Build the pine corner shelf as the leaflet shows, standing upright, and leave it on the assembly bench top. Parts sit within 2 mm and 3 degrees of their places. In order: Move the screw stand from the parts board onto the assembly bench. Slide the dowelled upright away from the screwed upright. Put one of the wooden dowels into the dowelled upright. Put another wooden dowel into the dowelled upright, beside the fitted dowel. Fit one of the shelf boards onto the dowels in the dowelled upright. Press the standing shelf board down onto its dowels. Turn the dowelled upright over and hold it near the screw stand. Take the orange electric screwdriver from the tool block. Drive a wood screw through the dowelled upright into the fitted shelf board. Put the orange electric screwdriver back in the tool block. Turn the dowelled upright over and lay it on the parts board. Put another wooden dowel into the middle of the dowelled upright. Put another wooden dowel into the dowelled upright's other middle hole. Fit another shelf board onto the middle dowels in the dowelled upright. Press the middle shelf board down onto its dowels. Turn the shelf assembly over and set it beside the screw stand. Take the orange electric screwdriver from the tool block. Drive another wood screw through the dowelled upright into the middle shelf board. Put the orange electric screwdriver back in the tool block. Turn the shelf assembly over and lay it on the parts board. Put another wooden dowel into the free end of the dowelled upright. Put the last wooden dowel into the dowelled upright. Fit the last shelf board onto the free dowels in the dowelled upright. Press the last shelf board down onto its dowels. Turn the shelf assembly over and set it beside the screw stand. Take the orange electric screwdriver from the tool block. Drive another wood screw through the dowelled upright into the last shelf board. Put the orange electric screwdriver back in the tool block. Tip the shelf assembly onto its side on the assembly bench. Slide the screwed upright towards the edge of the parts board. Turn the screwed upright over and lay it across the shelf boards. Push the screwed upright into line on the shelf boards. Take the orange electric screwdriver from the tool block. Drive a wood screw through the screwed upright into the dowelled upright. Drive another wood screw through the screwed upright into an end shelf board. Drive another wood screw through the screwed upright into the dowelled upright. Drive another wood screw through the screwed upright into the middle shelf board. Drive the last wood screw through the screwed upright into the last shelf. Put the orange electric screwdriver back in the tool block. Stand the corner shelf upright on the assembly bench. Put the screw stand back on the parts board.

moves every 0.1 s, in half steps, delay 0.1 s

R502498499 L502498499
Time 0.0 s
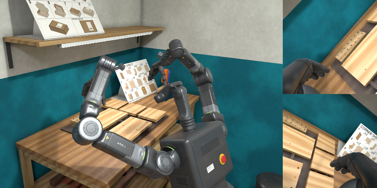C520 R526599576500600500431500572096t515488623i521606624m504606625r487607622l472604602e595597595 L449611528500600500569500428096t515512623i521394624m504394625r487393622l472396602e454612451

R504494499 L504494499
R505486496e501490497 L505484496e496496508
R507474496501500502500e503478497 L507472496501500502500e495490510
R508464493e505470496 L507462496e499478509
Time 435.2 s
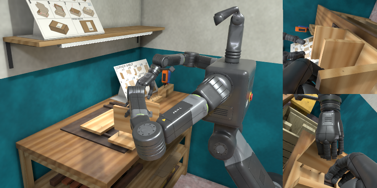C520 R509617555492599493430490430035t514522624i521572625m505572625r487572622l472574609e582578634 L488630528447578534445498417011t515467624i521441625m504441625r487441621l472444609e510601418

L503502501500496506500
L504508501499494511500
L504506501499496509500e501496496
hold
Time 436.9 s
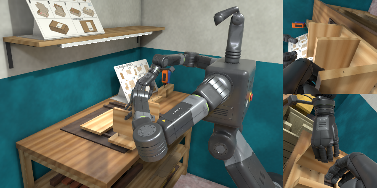C520 R509617555492599493430490430035t514522624i521572625m505572625r487572622l472574609e582578634 L488634528441575531449496414011t514467624i521441625m504441625r487441621l472443609e511602417

hold
hold
L501498502500500500500
hold
Lt501482494i500509497m501507497
hold
L503498501
L503498501
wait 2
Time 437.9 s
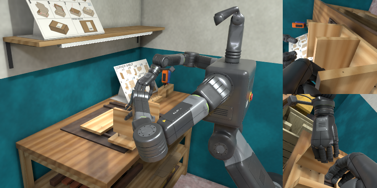C520 R509617555492599493430490430035t514522624i521572625m505572625r487572622l472574609e582578634 L488634528441574532449496414011t515467624i521441625m504441625r487441621l472443609e511602417

Lt500483494r500501500
L503502501t500492498i500504499m500503499
L502506499499500498500t500501500i500499500m500499500r500500499
L502506499r500499500l500499500
Lt500501500i500498500m500498500r500497500l500498500
Lt501501500i500498500m500498500l500497500
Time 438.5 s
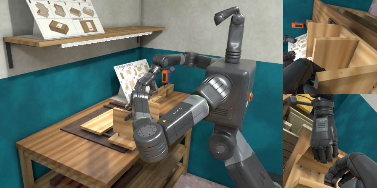C520 R510617555492599493430490430035t514522624i521572625m505572625r487572622l472574609e582578634 L488635528442575531449496414015t514469625i521440625m504440625r487441620l472443609e511602417

L501498502499500498500t501503500i500497500m500496500r500496500l500496500
L497498503496500493500t501508500i500491500m500491500r500491501l500488500
L494496506494500487500t500508500i500491500m500490500r500490501l500488501
L488496508489498480500i500493500l500489500
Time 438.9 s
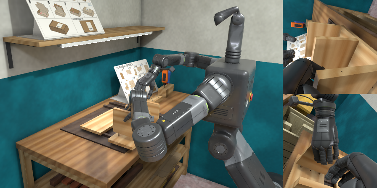C520 R510617555492599493430490430035t514522624i521572625m505572625r487572622l472574609e582578634 L488635528444578530448496414026t515474625i521434625m504434625r487434621l472434609e510602418

L485496512487498475500l500494500
L483496512486498471500
L481498513483498470500i500499500r500499500
L481504513483498470500
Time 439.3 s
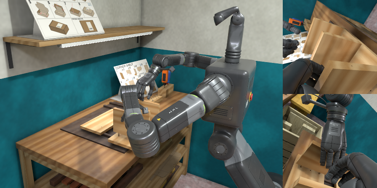C520 R509617555492599493430490430035t514522624i521572625m505572625r487572622l472574609e582578634 L485636530460589521449498414035t515478625i521429625m504428625r487428622l472426609e506604425

R501498496 L481508513485498469500
R496498476501494497500 L482514510486498471500
R489498455503490497500 L482516510484498472500
R483496432503486497500 L482518510484498472500
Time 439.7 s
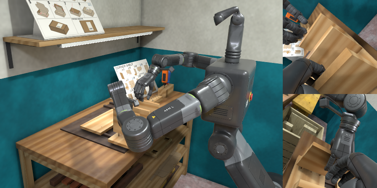C520 R509617552494600494432491428035t514522624i521572625m505572625r487572622l472574609e580578632 L481639532481598510450499414035t515478625i521428625m504428625r487428622l472426609e501605435

R478496419505482496500 L484516510487498475500
R476496411505480496500 L489516506489500480500
R475500407507480496500e430490425 L491512505493500486500
R474510412505480496500e434494419 L497504503496500493500
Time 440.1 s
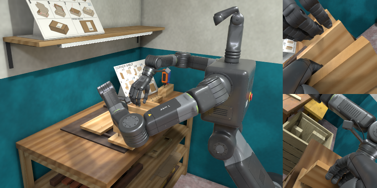C520 R503617535498600497441496419035t514522624i521572625m505572625r487572622l472574609e566577621 L478643533498600501450500413035t515478625i521428625m504428625r487428622l472426609e497607445

R477526419505482496500
R486556452503488497500
R492580482
R496584501
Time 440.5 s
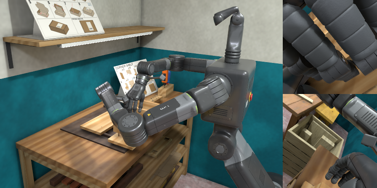C520 R499626521501600500450501413035t514522624i521572625m505572625r487572622l472574609e555579606 L478643533500600500450500413035t515478625i521428625m504428625r487428622l472426609e497607447

R498576505
R499560503e503530497 L503498501
R500548500
R500524500 L502498499
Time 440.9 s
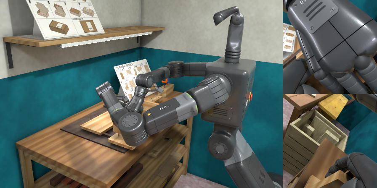C520 R498641522501600500450500413035t514522624i521572625m505572625r487572622l472574609e556588605 L478643534500600500450500413035t515478625i521428625m504428625r487428622l472426609e497607447

R503508501
hold
hold
hold
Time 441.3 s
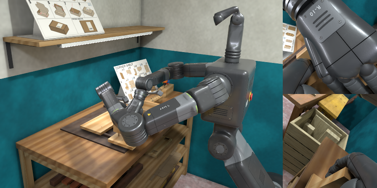C520 R498643522501600500450500413035t514522624i521572625m505572625r487572622l472574609e556590605 L478643533500600500450500413035t515478625i521428625m504428625r487428622l472426609e497607447

hold
R503502501 L503502501
R503508501 L503508501
R503514501 L503514501
R503512501 L502514499
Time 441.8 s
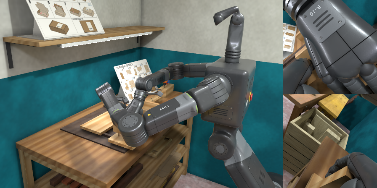C520 R497644522501600500450500413035t514522624i521572625m505572625r487572622l472574609e556590605 L478644534500600500450500413035t515478625i521428625m504428625r487428622l472426609e497607447

R504514501 L504512499
R504518501 L504514499
R504520501 L502518499
R505522502 L502520499
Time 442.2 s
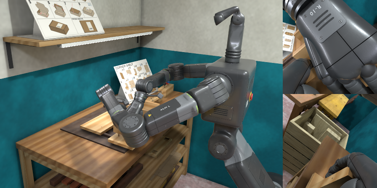C520 R497646522500600500450500413035t514522624i521572625m505572625r487572622l472574609e556592604 L478646534500600500450500413035t515478625i521428625m504428625r487428622l472426609e497608447

R506522504 L501522497
R506524504 L501524497
R504528505 L501528497
R504530505 L501530497
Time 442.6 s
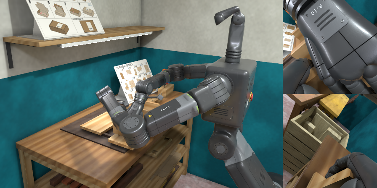C520 R497648521499600500451500413035t514522624i521572625m505572625r487572622l472574609e556593604 L478648534499600501450500413035t515478625i521428625m504428625r487428622l472426609e498609447

R504530507 L502530495
R506530506 L502530495497500499500
R506532506 L501532496
R506534506 L501534496
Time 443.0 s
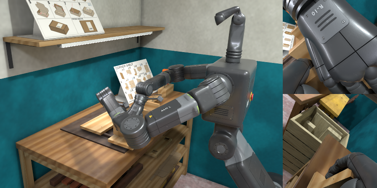C520 R497650521498600500451499413035t514522624i521572625m505572625r487572622l472574609e556594603 L478650534499600501451501413035t515478625i521428625m504428625r487428622l472426609e498610447

R507536508 L501536496
R507536508 L501536496
R507538508 L500536494
R507538508 L500538494
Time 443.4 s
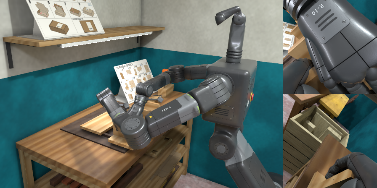C520 R497650521498600500451499413035t514522624i521572625m505572625r487572622l472574609e556595603 L478650534499600502451501413035t515478625i521428625m504428625r487428622l472426609e498610447

R508540510 L500538494
L500540494
R508540510
R507540508 L500540494
R507542508
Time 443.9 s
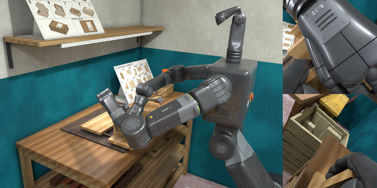C520 R497651521498600500451499413035t514522624i521572625m505572625r487572622l471574609e556595603 L478651535499600502451501413035t515478625i521428625m504428625r487428622l472426609e498611447

L500542494
R508542510
L501542491
R508542510
hold
R508542510 L499544492
R508544510
hold
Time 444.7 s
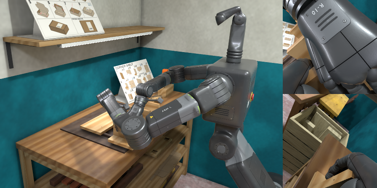C520 R497651521498600500450499413035t514522624i521572625m505572625r487572622l471574609e556595603 L478651535498600502451501413035t515478625i521428625m504428625r487428622l472426609e499611447

L501542491
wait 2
R508544510 L501544491
R508548510 L501546491
R508550510 L501550491
R508550510 L501550491
R508550510
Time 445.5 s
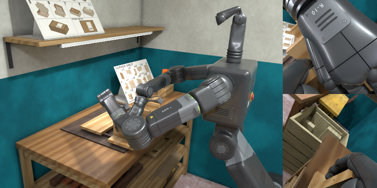C520 R497652521497600500450499413035t514522624i521572625m505572625r487572622l471574609e556596603 L478652535498600503451501413035t515478625i521428625m504428625r487428622l472426609e499611447

hold
L501548489
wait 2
R508522510 L501522489
R506492511 L499492492
R503452509 L498452494
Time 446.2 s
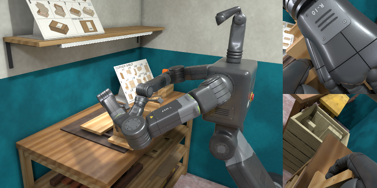C520 R497651521499600501451500413035t514522624i521572625m505572625r487572622l472574609e556595603 L478651534499600501451500413035t515478625i521428625m504428625r487428622l472426609e499611447

R502414506 L499412498
R503394501e494444508 L503394503
R504400501e492442503 L508400504
R503418501 L504420501
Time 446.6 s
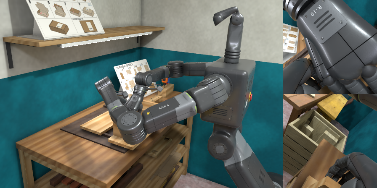C520 R497635522500600500450500413035t514522624i521572625m505572625r487572622l472574609e555588605 L477635534500600500450500413035t515478625i521428625m504428625r487428622l472426609e496605448

R500440500 L501440502
R500468500 L499470503
L501488502
hold
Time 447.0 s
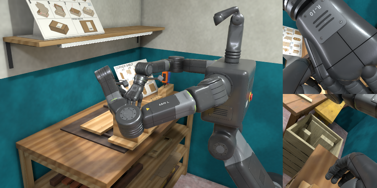C520 R497624522501600500450500413035t514522624i521572625m505572625r487572622l472574609e555580605 L477624534500600500450500413035t515478625i521428625m504428625r487428622l472426609e494600450

hold
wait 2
R503502501 L503502501
hold
hold
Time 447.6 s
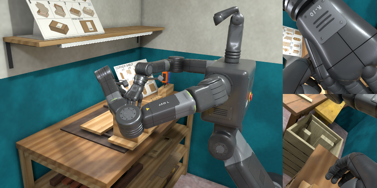C520 R497624522501600500450500413035t514522624i521572625m505572625r487572622l472574609e555580605 L477625534500600500450500413035t515478625i521428625m504428625r487428622l472426609e494600450

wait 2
Lt500503501i500495502m500498501r500501500
Lt500514502i501484503m500489502r501513493l502506499
Lt500525500i501477501m501477501r502529475l505523490
Lt501529497i502473497m502471499r503531455l507533472
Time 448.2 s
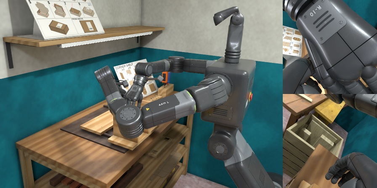C520 R497625522501600500450500413035t514522624i521572625m505572625r487572622l472574609e555581605 L477625534500600500450500413052t514486626i522417628m504422627r488436618l473430609e494601450

Li502481496m502476498r502517458l505528458
Lt500512498r501505473l502511464
R504498501 Ll500502478
Lt500501500i500499500l500499492
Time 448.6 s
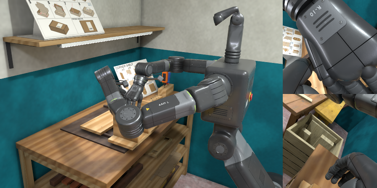C520 R497625522501600500450500413035t514522624i521572625m505572625r487572622l472574609e555581605 L477625534500600500450500413096t515512623i524395624m506394625r490460571l479461565e494601450

Lr500499496l500500496
Rt500497501i500504501m499502501
Rt500488502i501515502m500510502r500490495l501495499 Lr500500498
Rt500476501i502524501m501522502r501474479l505477491 Lr500500499
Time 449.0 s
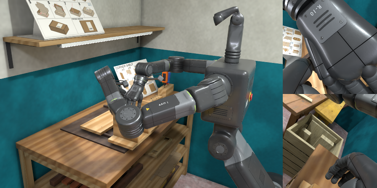C520 R497625522501600500450500413038t514520625i521574626m504573626r487572622l472574609e555581605 L477625534500600500450500413096t515512623i524394624m506394625r490460567l478461559e494601450

Rt501471499i502525499m502529500r502469458l507465472
Rt501477497i502519497m502525498r503479455l505471457
Ri501511497m501514498r501493467l502487462
Rr500500485l500499480
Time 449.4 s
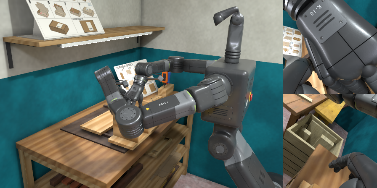C520 R497625522501600500450500413096t515490624i523603625m506604626r490539576l479537574e555581605 L477625534500600500450500413096t515512623i524394624m506394625r490460566l478461559e494601450

Rl500502494
Rt500502501i500499500m500498500r500501498l500501497 L503498501500498500500t500498501i500502501m500503500
Rt500508501i501493500m500492500 L500496500499492498500t500493501i500508501m500508500
Rt500512501i501490500m500488500r500500499 L499494498501482497500t500489501i500512501m500513500
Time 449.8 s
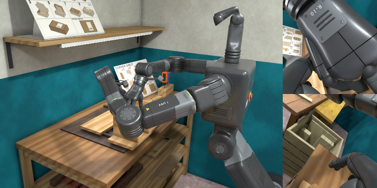C520 R497625522501600500450500413096t515488623i523601626m506605625r490540567l478539561e555581605 L477625534500600500451500413096t515511623i524395625m506395625r490460566l478461559e494601450

Rt500514501m500488500l501500499 L497494497501472496500t500487500i500510500m500513500
R503498501i500492499m500488500 L494494496501466496500t500488500m500512500
R501498510500508500500i500489500m500488500 L492492496500464494500t500488500i500507499m500512500
R501496521500518500500t500502498i500488500m500488500 L492492496500462494500t500486500i500511500m500512500e505490473
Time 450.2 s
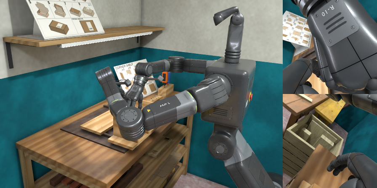C520 R497625522501600500450500413070t515504626i524589625m506589625r490540566l479539560e555581605 L476624534503600501470502405071t515496624i524408626m506411625r490460566l478461559e495601446

R498494532498528501500t500507499i500488500m500488500 L493492498500462494500t500487500i500512500m500512500
R498492539497534499500t500510500i500494500m500490500 L492492496499462496500t500490500i500512500m500506500
R497492541499538498500t500511500i500495500m500495500 L492492496501460496500t500498500i500506500m500505500
R498492543499538498500t500501500i500499500m500499500 L494492496501460496500t500498500i500505500m500503500
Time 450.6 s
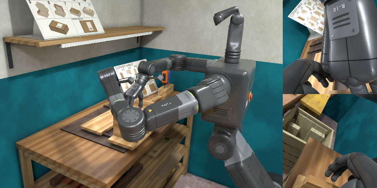C520 R496624529501600498433500426049t515511624i524577626m506575626r490540566l479539560e558579610 L474623533507600502498502400044t515482624i524422626m506423625r490460566l478461559e496599441

R498492543499538498500t500512499i499492499m500493498r500500499l500500499 L494492496500462494500t500498500m500502500
R498492543497538499500t500501500i500498500m500498500r501500500l500500499 L492494494500462494500t501481496i499510498m500509498r500499498l501500499
R496492544499538498500t500505500r500500501l500500499e515482518 L492494496500462494500t500499500i500501500m500501500r500499500l501500500
R498494543499538498500t501513498i500495499m500496499r500500499e511482513 L492492496501462496500i500499500
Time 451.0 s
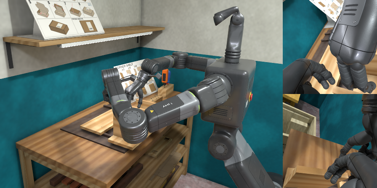C520 R495623538502600497415500447038t515519624i524572625m506571625r490540566l479539559e561576615 L472622532511599505526502403028t516473623i523429625m506430624r490460565l479461559e497598437

R498492543499540498500t500502500i500501500m500501500r499500500l500500501e514484516 L492492496501460496500i501497501r500500501l500500501
R497492541499540498500m500502500 L494492496500462494500i500499500
R496492544499538498500r500500501 L494492496500462494500t500501500
R498494543499538498500 L494492496498462494500
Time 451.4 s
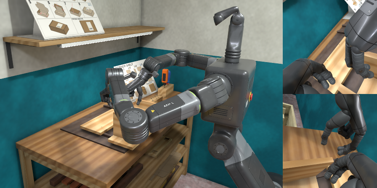C520 R494621547503600496404501474035t515522624i524573625m506572625r490540566l478539560e564573618 L470620531514599509552500415038t515480624i524427625m506427625r490459566l479461560e498597435

R498494543499538498500 L492492496498462494500
R498492543499540498500 L492494496500460494500
R497492541497538499500 L492502496497462492500
R497492541498538501500 L492510496494464489500
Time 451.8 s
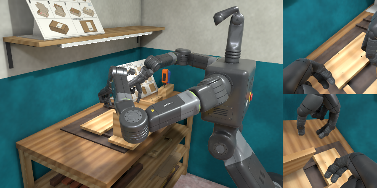C520 R492620555503600494400503502038t515520624i524573625m506573625r490540566l478539560e566572620 L468620530515598512574497433038t515480624i523427625m506427625r490459566l479461560e498597435

R498492543499538498500e503484501 L492528501490470482500
R498494543499538498500 L492546503488476477500
R496500544498538494500 L491566503484484472500
R495510542497536491500 L491578505481494469500
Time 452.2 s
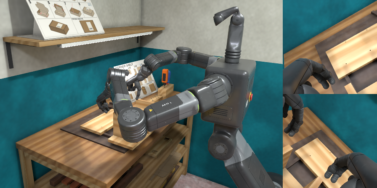C520 R491620564502600492404504529038t515520624i524573625m506573625r490540566l478539560e567570621 L466627530527596509584481450038t515480624i523427625m506427625r490459566l479461560e496599440

R493530536492530484500 L494578506481500469500
R493550530490524476500 L496574506482500472500
R493568522486516471500 L497562503486500477500
R491576511483506470500 L499546503490500482500
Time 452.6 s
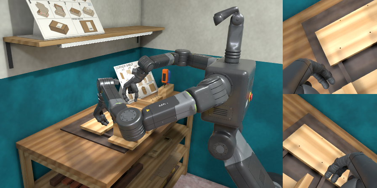C520 R490627571514598485414519548038t515520624i524573625m506573625r490540566l478539560e566573620 L465644530547588497578456455038t515480624i523427625m506427625r490459566l479461560e495603449

R494580506483502470500 L501524502494500489500
R496574506484500472500e480540471 L503508501
R498560505486500477500
R497544503490500482500 L502496499
